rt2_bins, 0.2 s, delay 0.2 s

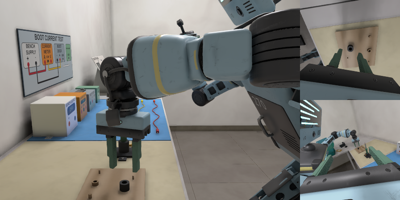R 365 -286 357, 27 96 -8, 95 -27 -12, 110. L 566 293 74, 0 0 -100, 94 -35 -1, 46. Camera 513 830 336, -1 -98 -21, -100 1 0

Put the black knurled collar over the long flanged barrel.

0 128 128 128 128 128 128 0 128 127 114 128 128 128 147
